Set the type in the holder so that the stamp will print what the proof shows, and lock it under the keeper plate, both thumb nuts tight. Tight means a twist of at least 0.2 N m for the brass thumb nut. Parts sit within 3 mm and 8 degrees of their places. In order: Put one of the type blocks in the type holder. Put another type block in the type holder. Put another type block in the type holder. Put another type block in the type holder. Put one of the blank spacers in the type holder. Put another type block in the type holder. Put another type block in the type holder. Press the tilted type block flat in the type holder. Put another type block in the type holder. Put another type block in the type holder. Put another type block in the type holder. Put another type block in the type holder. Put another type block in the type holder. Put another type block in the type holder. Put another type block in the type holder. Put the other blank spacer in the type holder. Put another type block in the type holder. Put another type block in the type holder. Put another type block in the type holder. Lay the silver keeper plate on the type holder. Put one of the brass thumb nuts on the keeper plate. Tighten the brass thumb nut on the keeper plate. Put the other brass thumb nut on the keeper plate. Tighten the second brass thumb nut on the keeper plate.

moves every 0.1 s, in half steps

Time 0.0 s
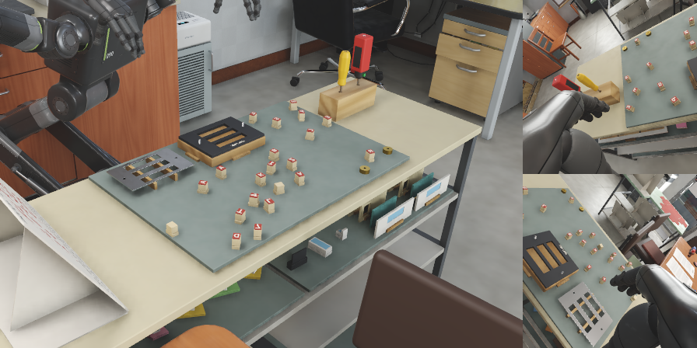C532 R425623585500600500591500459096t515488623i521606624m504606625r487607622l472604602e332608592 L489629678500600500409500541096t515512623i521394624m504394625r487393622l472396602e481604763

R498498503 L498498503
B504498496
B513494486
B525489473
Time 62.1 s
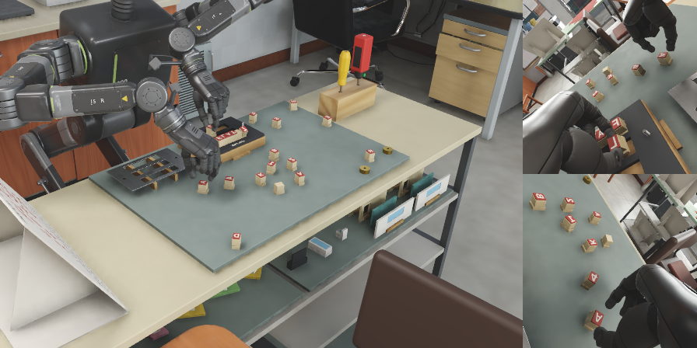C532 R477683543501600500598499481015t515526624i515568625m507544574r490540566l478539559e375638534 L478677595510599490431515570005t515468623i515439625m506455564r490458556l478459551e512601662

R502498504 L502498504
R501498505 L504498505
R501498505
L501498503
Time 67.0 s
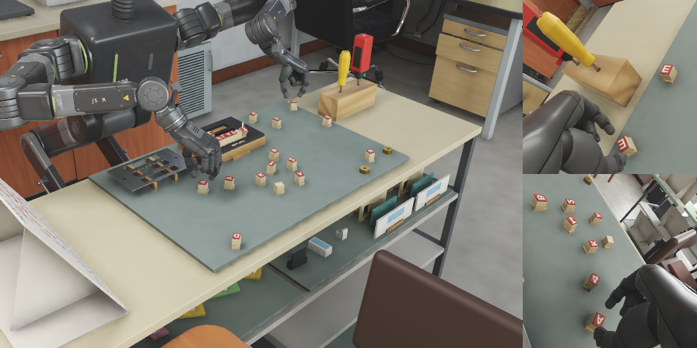C532 R477683544501600500598499481015t515526624i515568625m507544574r490540566l478539559e375638534 L535682663500600500403500474014t515474625i515432625m506457574r490460566l479461559e523630734

L505500508501496498500
L499498502
hold
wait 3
L497496498
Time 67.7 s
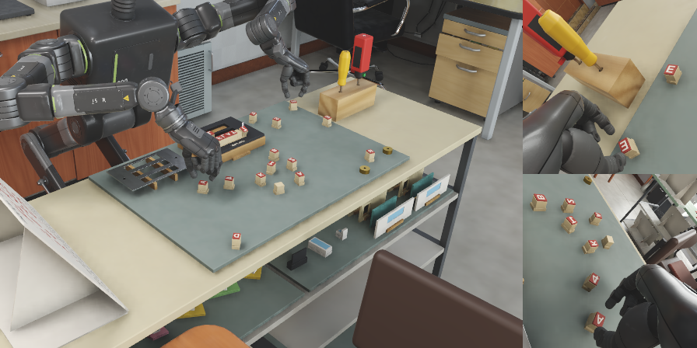C532 R477683544501600500598499481015t515526624i515568625m507544574r490540566l478539559e375638534 L535683663500600500404500473014t515474625i515432625m506457574r490460566l479461559e523630734

hold
hold
L497498501
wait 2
R506494525499508495500
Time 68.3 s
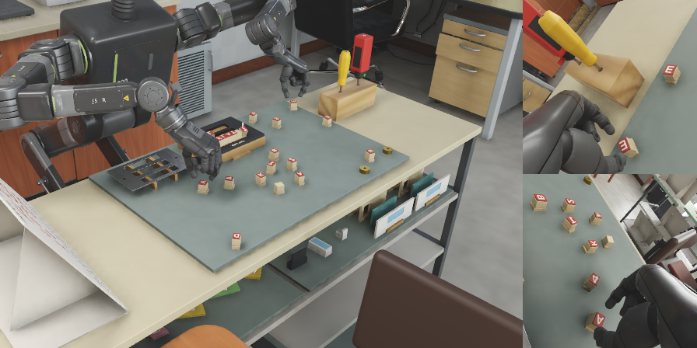C532 R477683544501600500598499481015t515526624i515568625m507544574r490540566l478539559e375638534 L535682663500600500404500473014t515474625i515432625m506457574r490460566l479461559e523630734

R516488554497516489500
R527476589494524480500
R535466612491532476500
R540462627489536472500e596474516
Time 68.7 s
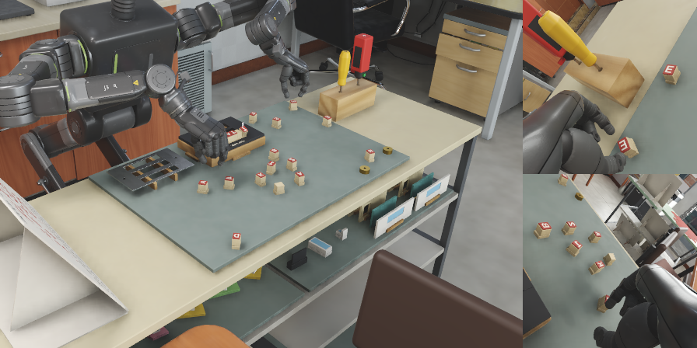C532 R483679559512599495593487466015t515526624i515568625m507544574r490540566l478539559e382636535 L535682663500600500404501473014t515474625i515432625m506457574r490460566l479461559e523630734

R542466631487538471500e628472529 Le503506499
R542480631484538472500e656478551
R544492632483538473500e675486574
R539490620484536476500e666488592
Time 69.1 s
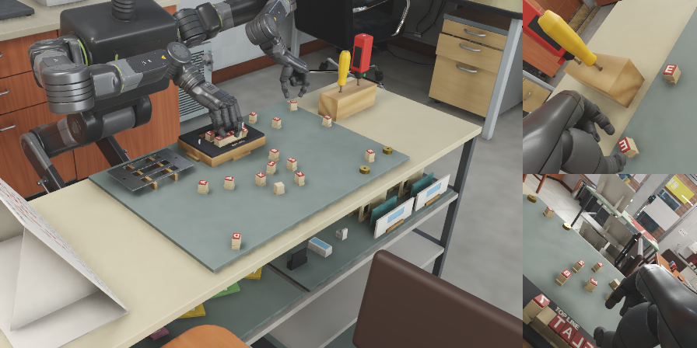C532 R492675585528594480577466446015t515526624i515568625m507544574r490540566l478539559e411631545 L535682663500600500404500473014t515474625i515432625m506457574r490460566l479461559e523631734

R533486604486532480500e641488600
R521486576488522486500e596476584
R512492549491514492500e560468567
R504510521495508497500e530486535
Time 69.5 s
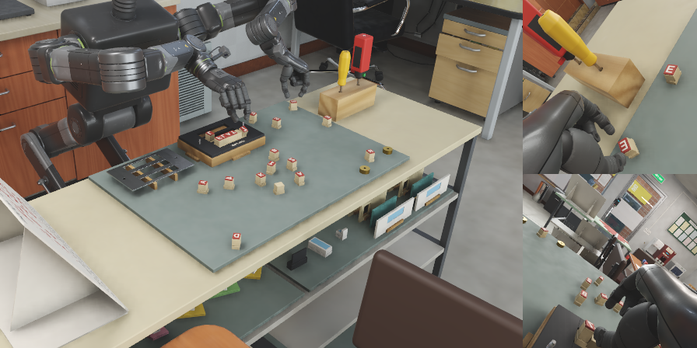C532 R497673601534588467563453438015t515526624i515568625m507544574r490540566l478539559e432627562 L535683663500600500404500473014t515474625i515432625m506457574r490460566l479461559e523631733

R500522507e515504514
R498518499e507512504
R498508499e501504498
hold
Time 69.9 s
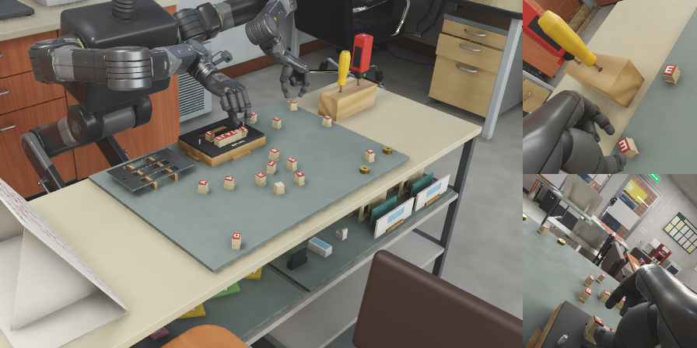C532 R498676602533588466562453437015t515526624i515568625m507544574r490540566l478539559e434628564 L535683663500600500404500473014t515474625i515432625m506457574r490460566l479461559e523631733

hold
hold
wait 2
R497496498
hold
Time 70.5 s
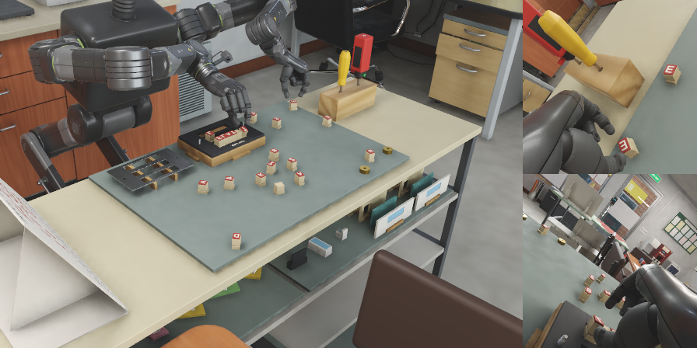C532 R498676602533588466562453437015t515526624i515568625m507544574r490540566l478539559e434628564 L535683663500600500404500473014t515474625i515432625m506457574r490460566l479461559e523631733

R496498500
R496498500
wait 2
R498498499
R499498497
R499500497
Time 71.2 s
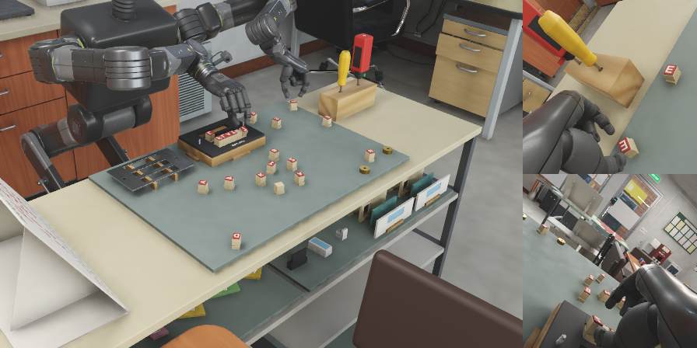C532 R497676601533588466562453437015t515526624i515568625m507544574r490540566l478539559e433628563 L535682663500600500404500473014t515474625i515432625m506457574r490460566l479461559e523631733

R498506499
R498510499
R497510501
R497510501
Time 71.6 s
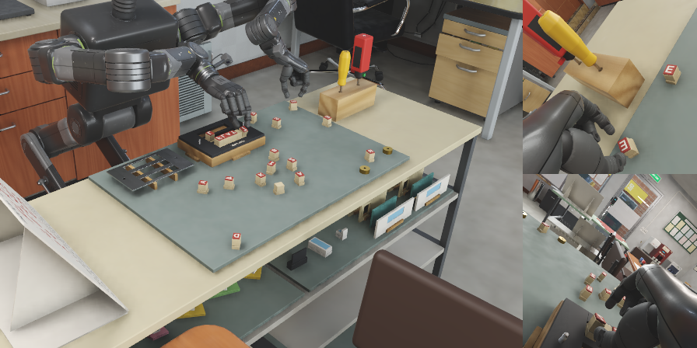C532 R498678601533588466562453437015t515526624i515568625m507544574r490540566l478539559e434629563 L535683663500600500404500473014t515474625i515432625m506457574r490460566l479461559e523631733

R497510501
R497510501
R498508499
R499506497
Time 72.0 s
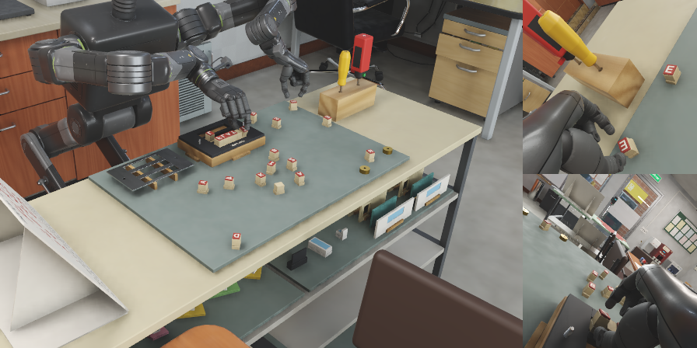C532 R498680601533588466562453438015t515526624i515568625m507544574r490540566l478539559e434631563 L535682663500600500404500473014t515474625i515432625m506457574r490460566l479461559e523631733

R503502495
R503500495
R501500494
R497500498
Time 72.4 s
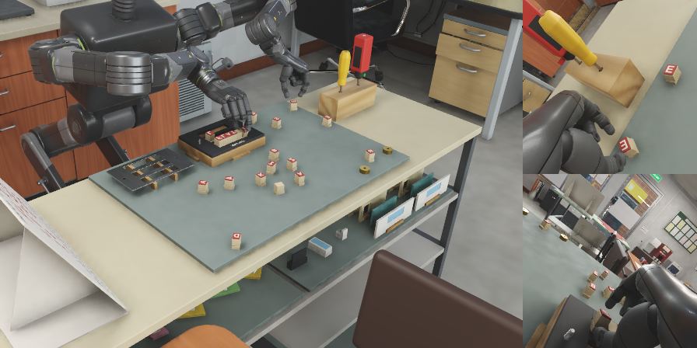C532 R498681601533588467562453437015t515525624i515568625m507544574r490540566l478539559e434631563 L535682663500600500404500473014t515474625i515432625m506457574r490460566l479461559e523631733

R495498501
R493494503
R496488502
R497484501
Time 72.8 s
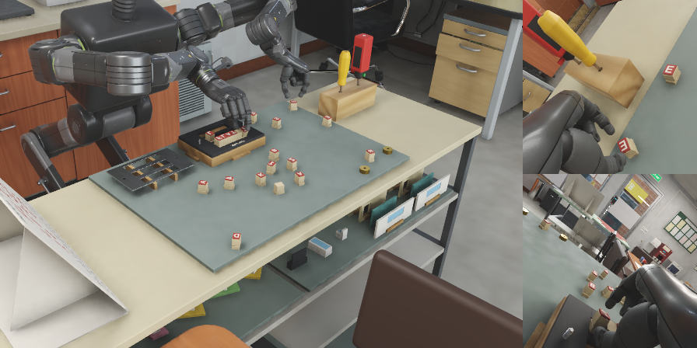C532 R498680601533588466562453437015t515526624i515568625m507544574r490540566l478539559e434631563 L535683663500600500404500473014t515474625i515432625m506457574r490460566l479461559e523631733

R497484501
R497486501e499488502
R497486501
R497484501
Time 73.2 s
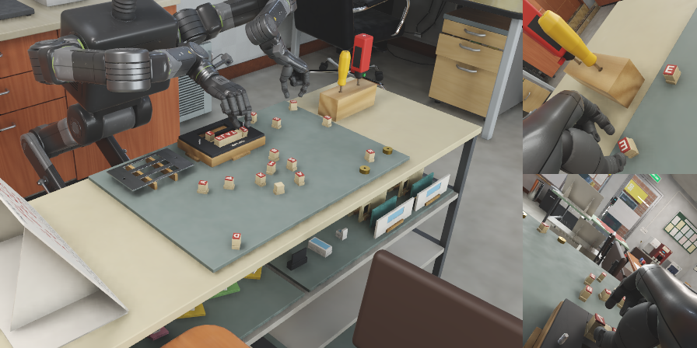C532 R498677601533588466562453437015t515526624i515568625m507544574r490540566l478539559e434629563 L535683663500600500404500473014t515474625i515432625m506457574r490460566l479461559e523631733

R497484501
R498488499
hold
hold
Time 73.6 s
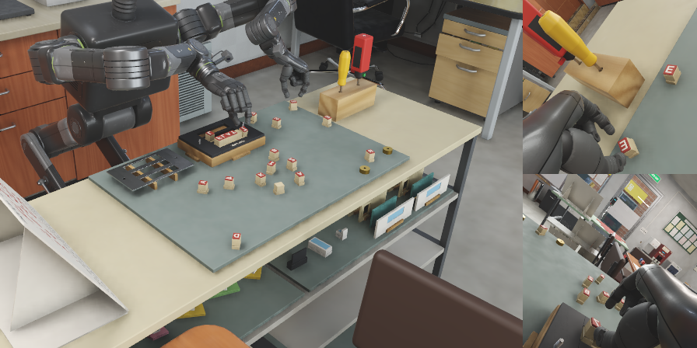C532 R498675601533588466562453437015t515526624i515568625m507544574r490540566l478539559e433628563 L535682663500600500404500473014t515474625i515432625m506457574r490460566l479461559e523631733

R497498501
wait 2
R496498502
R495500504
R495504504
R497508501
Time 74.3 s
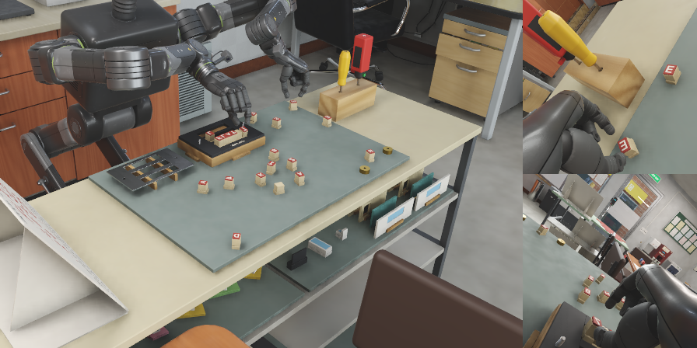C532 R498676602533588466562453438015t515526624i515568625m507544574r490540566l478539559e434628563 L535682663500600500404500473014t515474625i515432625m506457574r490460566l479461559e523631733

R498510499
R497510501
R497510501
R497510501
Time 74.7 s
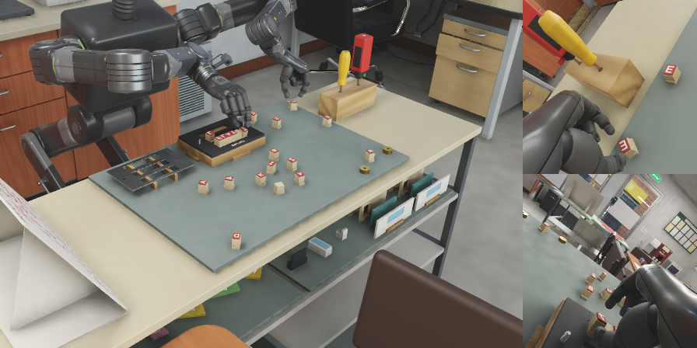C532 R498678602533588466562453437015t515526624i515568625m507544574r490540566l478539559e434629563 L535682663500600500404500473014t515474625i515432625m506457574r490460566l479461559e523631733

R498510499
R498510499
R498508499
R499504497
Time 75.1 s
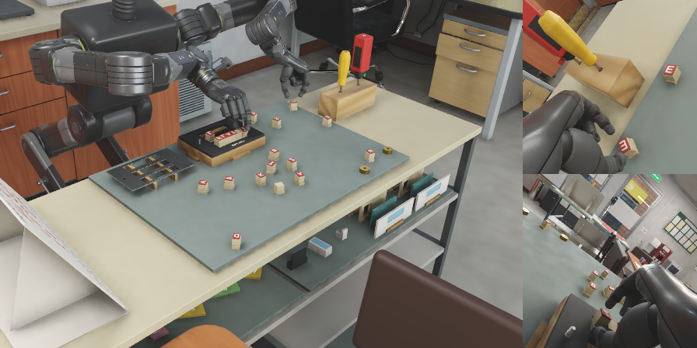C532 R498681601533588466562453437015t515526624i515568625m507544574r490540566l478539559e435631563 L535682663500600500404500473014t515474625i515432625m506457574r490460566l479461559e523631733

R501500494
R502500492
hold
R497500501
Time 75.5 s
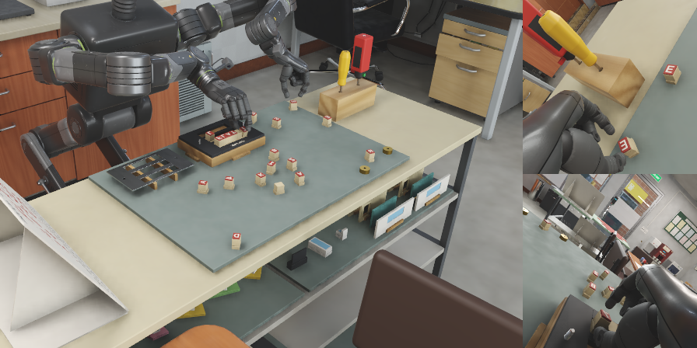C532 R498681601533588466562453437015t515526624i515568625m507544574r490540566l478539559e434631563 L535682663500600500404500473014t515474625i515432625m506457574r490460566l479461559e523631733

R495498504e502496504
R495492504t499500501e501488505
R496486502
R497484501
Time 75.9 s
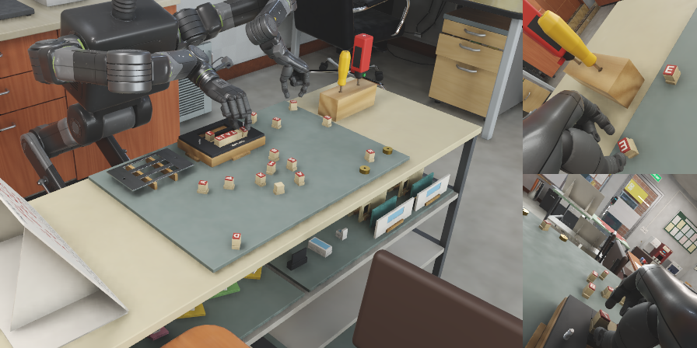C532 R498680601533588466562453437015t515526625i515568625m507544574r490540566l478539559e434629564 L535683663500600500404500473014t515474625i515432625m506457574r490460566l479461559e523631733

R497484501
R498486499
R497486498
R496486500
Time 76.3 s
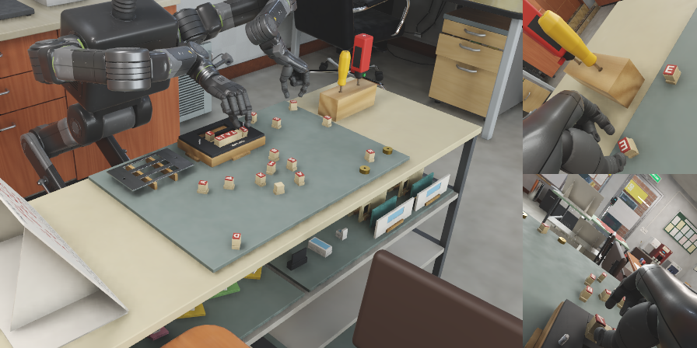C532 R498677601533588466562453437015t515526625i515568625m507544574r490540566l478539559e434628563 L535683663500600500404500473014t515474625i515432625m506457574r490460566l479461559e523631733

R497486501
R499490502
hold
R497496501
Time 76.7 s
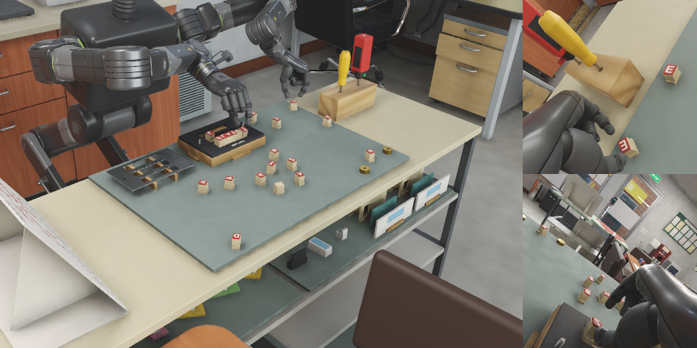C532 R498675601533588466562453437015t515526625i515568625m507544574r490540566l478539559e433628563 L535682663500600500404500473014t515474625i515432625m506457574r490460566l479461559e523631733

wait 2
R497500501
R497506501
R497510501
R496510500
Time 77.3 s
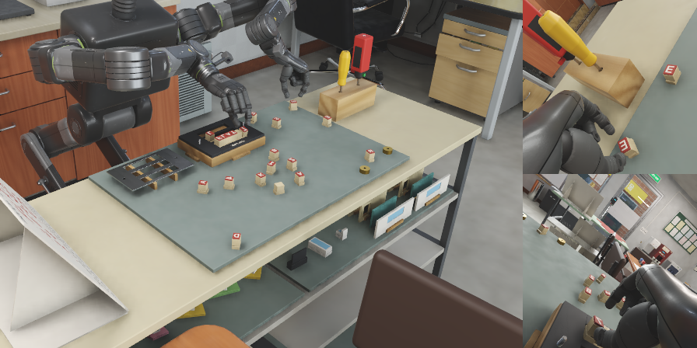C532 R498677601533588466562453437015t515526625i515568625m507544574r490540566l478539559e434628563 L535682663500600500404500473014t515474625i515432625m506457574r490460566l479461559e523631733

R496510500
R497510501
R497510501
R497510501
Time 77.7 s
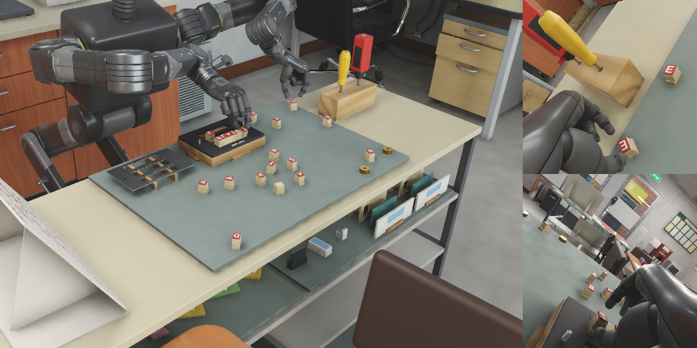C532 R498679601533588466562453437015t515526625i515568625m507544574r490540566l478539559e434630563 L535682663500600500404500473014t515474625i515432625m506457574r490460566l479461559e523631733

R497508501
R499504497
R501502494
R502502492t501500499
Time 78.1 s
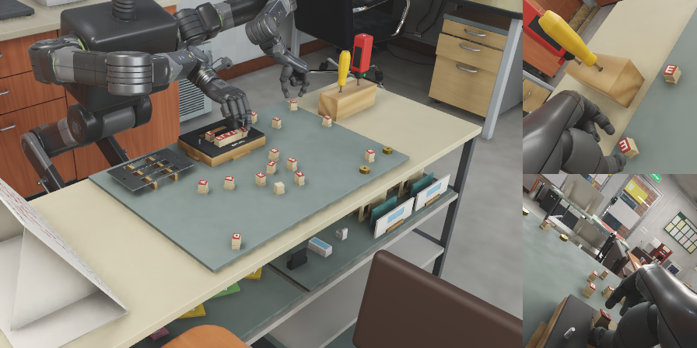C532 R498680601533588466562453437015t514526625i515568625m507544574r490540566l478539559e434631563 L535682663500600500404500473014t515474625i515432625m506457574r490460566l479461559e523631733

hold
R498500499
R495498504
R495492504
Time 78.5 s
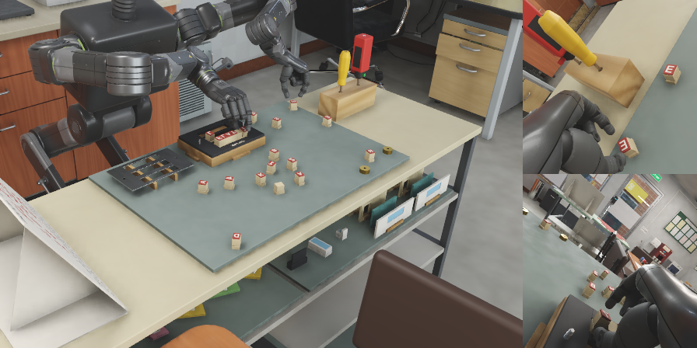C532 R498681601533588466562453437015t515526624i515568625m507544574r490540566l478539559e434631563 L535683663500600500404500473014t515474625i515432625m506457574r490460566l479461559e523631733

R496488502
R497484501e497486501
R497484501
R497484501
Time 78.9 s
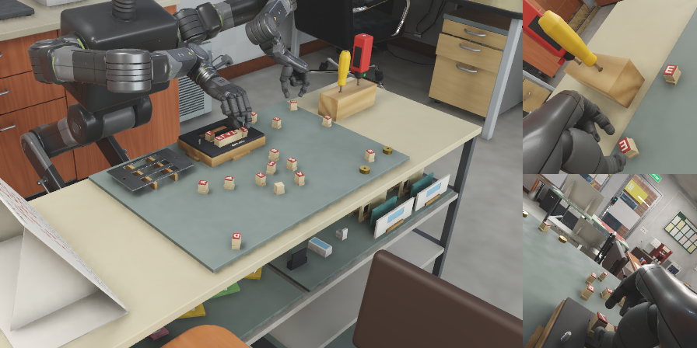C532 R498678601533588466562453437015t515526624i515568625m507544574r490540566l478539559e434629563 L535682663500600500404500473014t515474625i515432625m506457574r490460566l479461559e523630733

R497486501
R497486498
R498486499
R497488501
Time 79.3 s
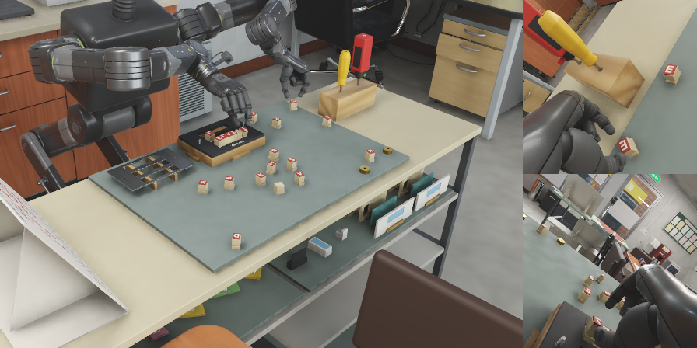C532 R498676601533588466562453437015t515526624i515568625m507544574r490540566l478539559e433628563 L535683663500600500404500473014t515474625i515432625m506457574r490460566l479461559e523630733

hold
hold
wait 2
R497504501
R497508501
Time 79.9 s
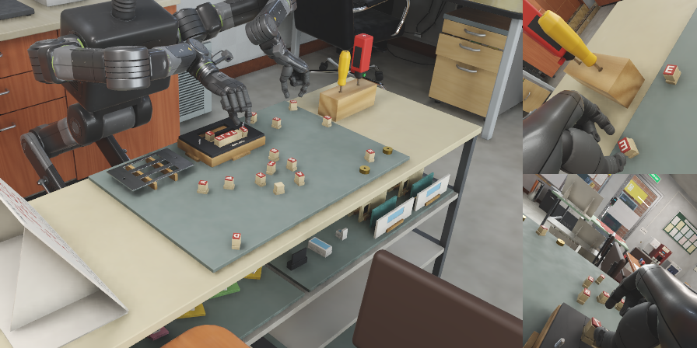C532 R498676601533588466562453437015t515526624i515568625m507544574r490540566l478539559e433628563 L535682663500600500404500473014t515474625i515432625m506457574r490460566l479461559e523630733

R497510501
R497510501
R497510501
R497510501
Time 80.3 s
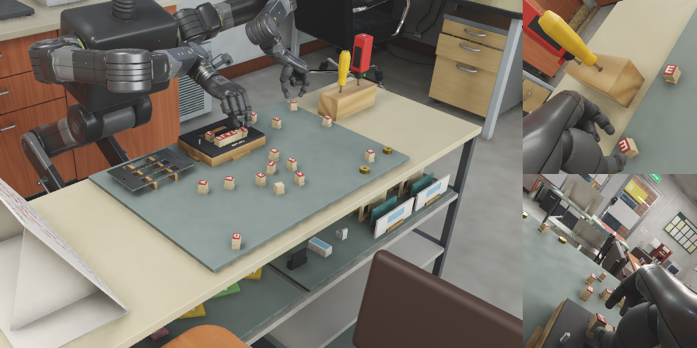C532 R498678602533588466562453437015t515526624i515568625m507544574r490540566l478539559e434629563 L535682663500600500404500473014t515474625i515432625m506457574r490460566l479461559e523630733

R497510501
R497510501
R497510501
R499506497
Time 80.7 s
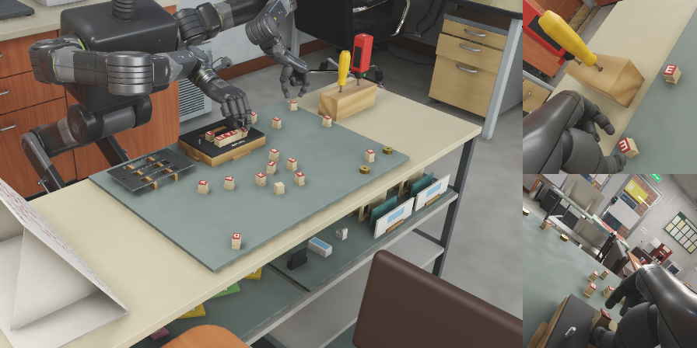C532 R498681602533588466562453437015t515526624i515568625m507544574r490540566l478539559e435631564 L535682663500600500404500473014t515474625i515432625m506457574r490460566l479461559e523630733

R501502494
R504502493
R503502495e500494500
R499500497t500499501
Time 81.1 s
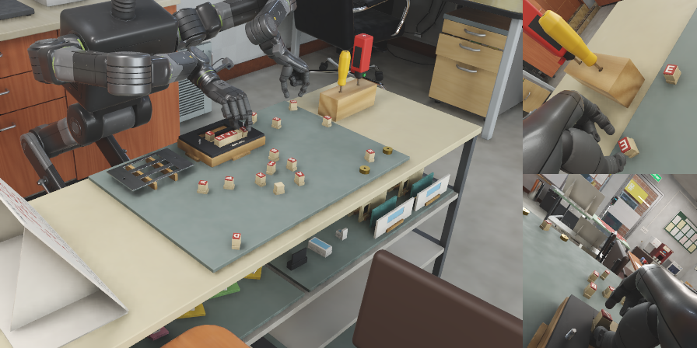C532 R499681601533588467562453437015t515526624i515568625m507544574r490540566l478539559e434631563 L535682663500600500404500473014t515474625i515432625m506457574r490460566l479461559e523631733

R496500500t500499501
R495496501
R495490501
R497486501
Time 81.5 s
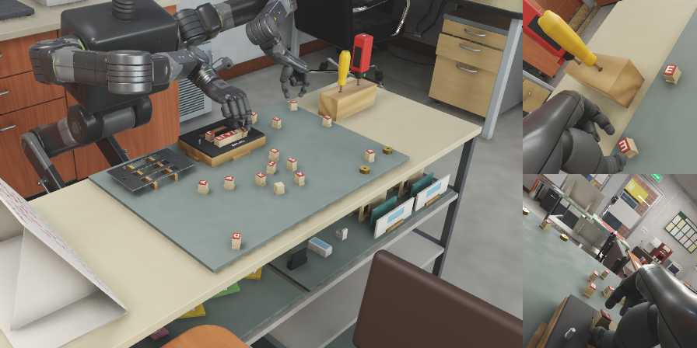C532 R498680601533588467562453437015t515526625i515568625m507544574r490540566l478539559e434630563 L535683663500600500404500473014t515474625i515432625m506457574r490460566l479461559e523631733

R497484501
R497484501
R497484501
R497486501
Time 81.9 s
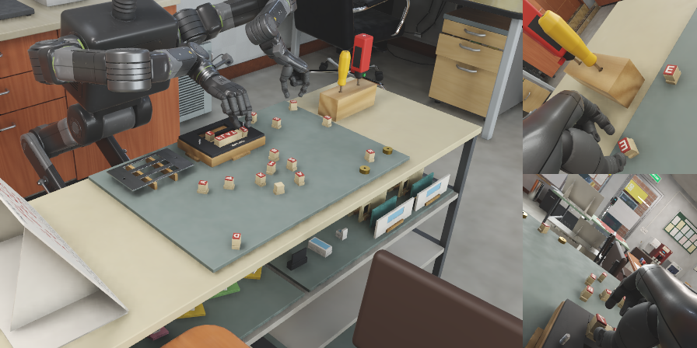C532 R498677601533588466562453437015t515525625i515568625m507544574r490540566l478539559e434629563 L535682663500600500404500473014t515474625i515432625m506457574r490460566l479461559e523631733

R497486501
R498488499
hold
hold
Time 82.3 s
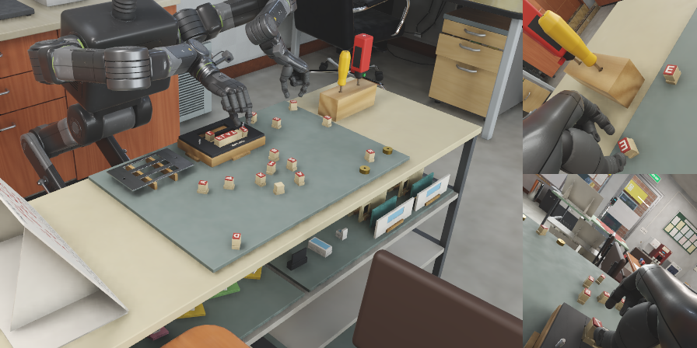C532 R498676601533588466562453437015t515525625i515568625m507544574r490540566l478539559e433628563 L535682663500600500404500473014t515474625i515432625m506457574r490460566l479461559e523631733

R497498501
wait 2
R499496497
R504494493
R505494491
R505494491
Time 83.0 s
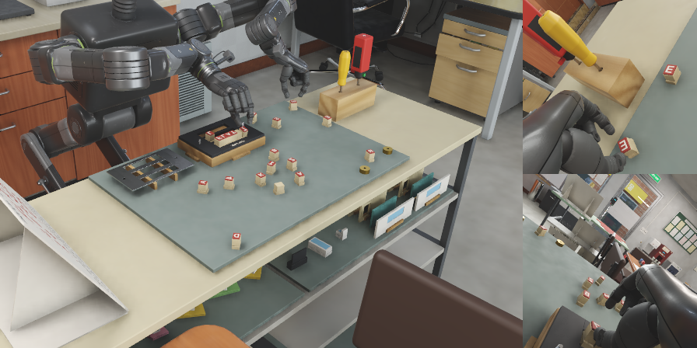C532 R499675600533588466562453437015t515525625i515568625m507544574r490540566l478539559e433628563 L535682663500600500404500473014t515474625i515432625m506457574r490460566l479461559e523631733

R505494491
R505494491
R505494491
R505494491
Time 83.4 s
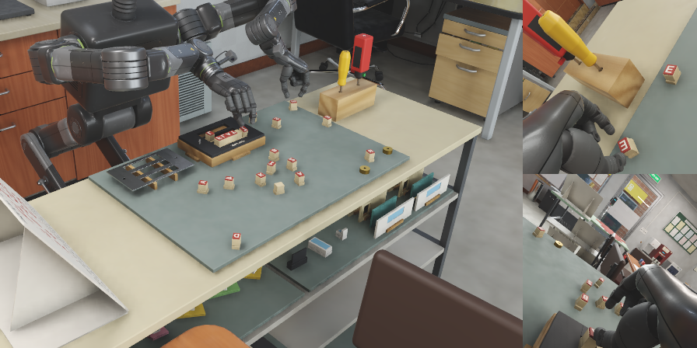C532 R501674598533588466562453437015t515525625i515568625m507544574r490540566l478539559e432628562 L535682663500600500404500473014t515474625i515432625m506457574r490460566l479461559e523631733

R503500495
R498506499
R495510501e502498504
R492508505e504500505
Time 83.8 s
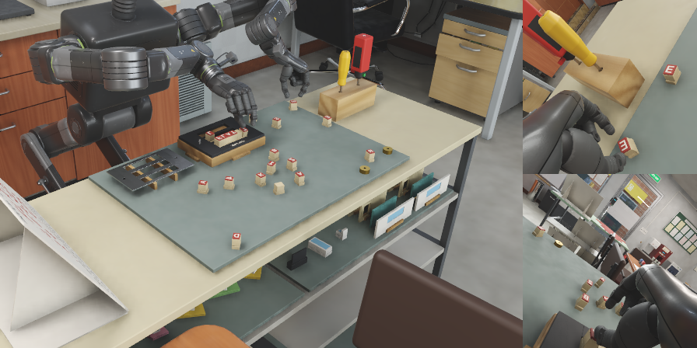C532 R501675598533588466562452437013t515528624i515568625m507544574r490540566l478539559e432628562 L535682663500600500404500473014t515474625i515432625m506457574r490460566l479461559e523631733

R491508506e503502502
R491508506
R493506503
hold
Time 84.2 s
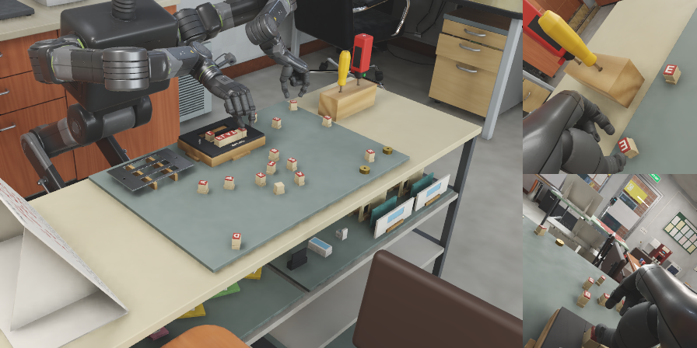C532 R500676599534588466562452437011t515530624i515568625m507544574r490540566l478539559e433628563 L535682663500600500404500473014t515474625i515432625m506457574r490460566l479461559e523631733

R497500501t499494500
R497494501t499493501
R497490501t499492501
R497486501
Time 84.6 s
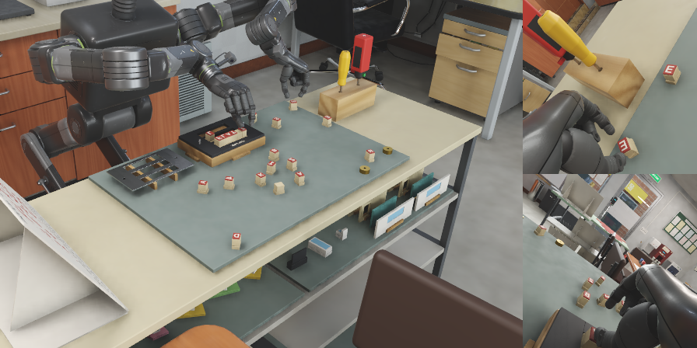C532 R500676599533588466562453437016t515524624i515568625m507544574r490540566l478539559e433628562 L535683663500600500404500473014t515474625i515432625m506457574r490460566l479461559e523631733

R497486501t500496501
R498484499t500501500
R498484499t501503500
R498484499
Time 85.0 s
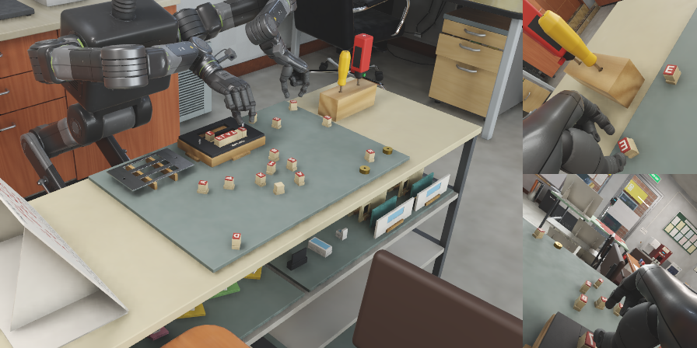C532 R500673599533588466562453437016t515524625i515568625m507544574r490540566l478539559e432626562 L535682663500600500404500473014t515474625i515432625m506457574r490460566l479461559e523631733

R497488501
hold
hold
hold
R487502476505492503500 L498516496500502500500t500495500i500504500
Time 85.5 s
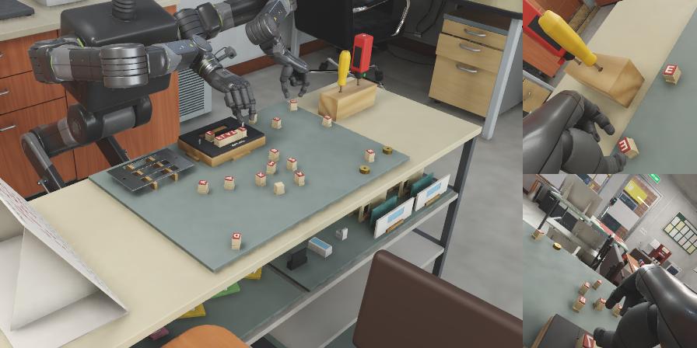C532 R500672599533588466562453437015t515525625i515568625m507544574r490540566l478539559e432626562 L535682663500600500404500473014t515474625i515432625m506457574r490460566l479461559e523631733

R477508446511484509500e433502438 L497532493500504500500t500494500i500505500
R461510411514474516500e386504410 L497528493t500494500i500505500
R452512391516468519500e355510404 L498512496t500496500i500505500
R447518379518464525500e336522412 Lt500495498i500505498m500500499
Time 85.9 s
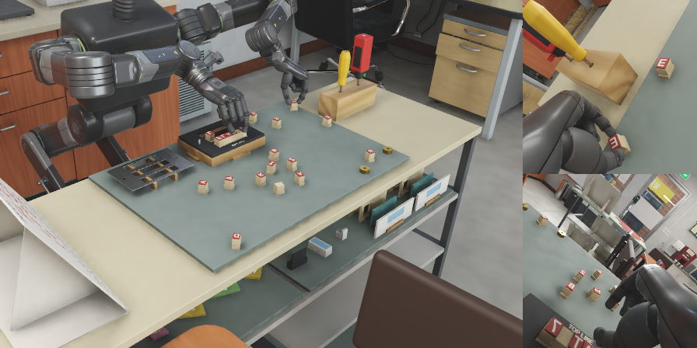C532 R494675584528593479576464445015t515525625i515568625m507544574r490540566l478539559e412627546 L535688662500600500403500475007t515469625i515437626m506457574r490460566l479461559e524632732

R448522377517462527500e339522434 L497500501t500489496i501511496m500500497r500500497l500500498
R448522377517460527500 Lt501485495i502514495l501500497
R449522380515462525500 L499494502t501484495m500500497r500500497
R456518389511466523500 L497470501i502514495m500500497r500500497l501499497
